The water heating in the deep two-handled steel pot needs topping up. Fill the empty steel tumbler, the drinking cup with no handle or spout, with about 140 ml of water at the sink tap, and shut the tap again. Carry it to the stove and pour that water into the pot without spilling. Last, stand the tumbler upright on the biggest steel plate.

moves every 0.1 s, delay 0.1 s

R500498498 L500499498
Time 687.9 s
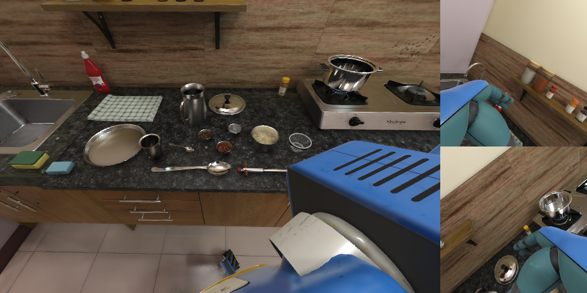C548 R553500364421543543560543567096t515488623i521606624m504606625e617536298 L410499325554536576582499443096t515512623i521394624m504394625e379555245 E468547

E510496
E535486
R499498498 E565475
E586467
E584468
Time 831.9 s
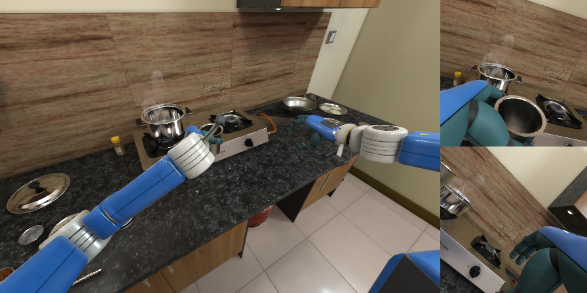C539 R567585367476584549464445575058t515510624i521583625m504583625e631534259 L496582363554555564576500436053t516488624i521421625m504419625e423601291 E491538

B495516503
B492526504
B488536505
B485544506
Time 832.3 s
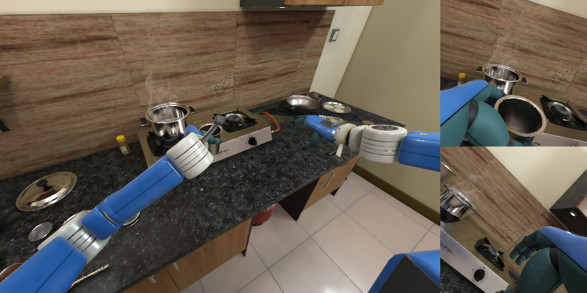C539 R566586366475584549464445575058t515510624i521583625m504583625e630534259 L494582362553556564577500436053t516488624i521421625m504419625e422601290 E491538

B483551508
B481556508
B479561509
B478565510
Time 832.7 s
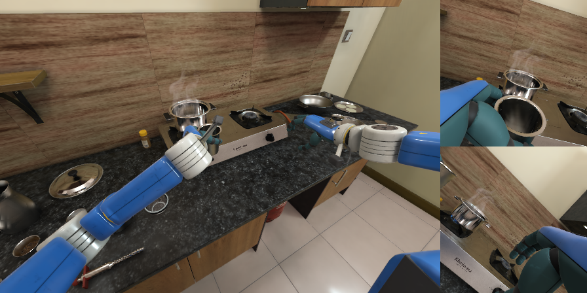C539 R566585366476584549464445575058t515510624i521583625m504583625e633533260 L494582362554555564577500436053t516488624i521421625m504419625e425601292 E491538

B477568511
B476571511
L497498498 B477570510
B477570510
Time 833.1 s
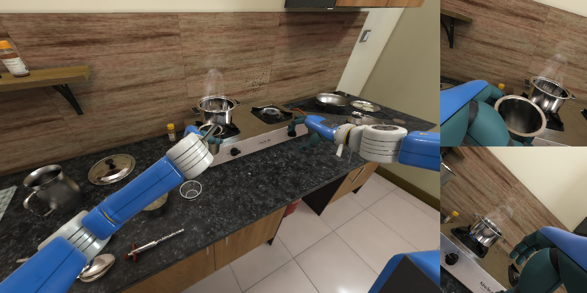C539 R567585366476584549464445575058t515510624i521583625m504583625e631534259 L495582363554555564576500436053t516488624i521421625m504419625e422601290 E491538

B477567510
B478564510
B480558509
B482553508
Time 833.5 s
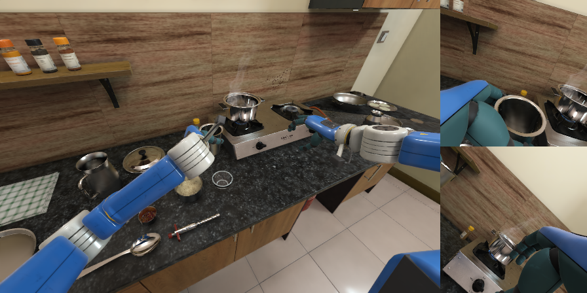C539 R568585367476584549464445575058t515510624i521583625m504583625e636534260 L496582363554555564576499435053t516488624i521421625m504419625e428601293 E491538

B484547507
B487539506
B490532505
B493523503
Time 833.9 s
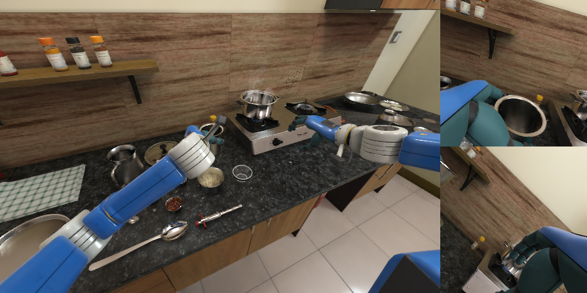C539 R568585367476584549464445575058t515510624i521583625m504583625e635534260 L496582363554555564576499435053t516488624i521421625m504419625e427601292 E491538

B496513502
B498506501
B498507501
B497514502
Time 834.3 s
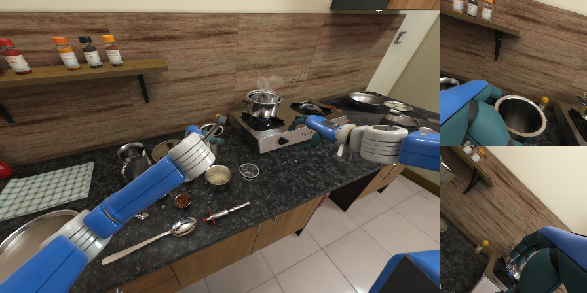C539 R568585367476584549464445575058t515510624i521583625m504583625e633534259 L496582363554555564576499435053t516488624i521421625m504419625e425601291 E491538

B495525503
B493535504
B490544505
B488551507
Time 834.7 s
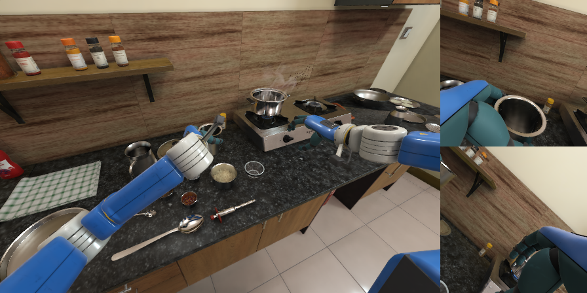C539 R566586366475583549464445575058t515510624i521583625m504583625e630534259 L494582362553556564577500436053t516488624i521421625m504419625e422601291 E491538

B487557508
B486562508
B485565508
B484569509
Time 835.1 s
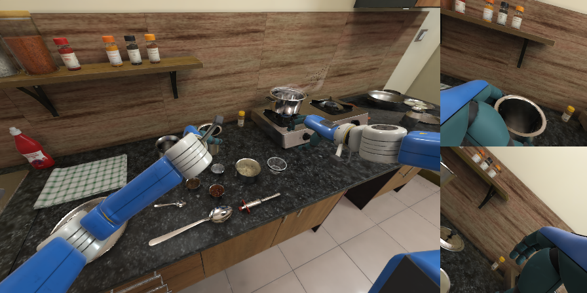C539 R566585366476584549464445575058t515510624i521583625m504583625e634533260 L494582363554555564576500436053t516488624i521421625m504419625e425601291 E491538

B483572510
B483572510
B483572509
B484570509
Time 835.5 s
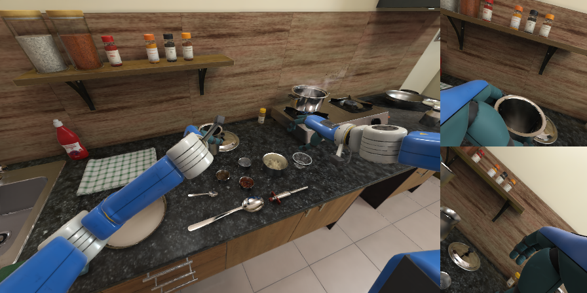C539 R567585367476584549464445575058t515510624i521583625m504583625e635534260 L495582363554555564576500436053t516488624i521421625m504419625e426601292 E491538

B485566509
B486562509
B487556507
B489550506
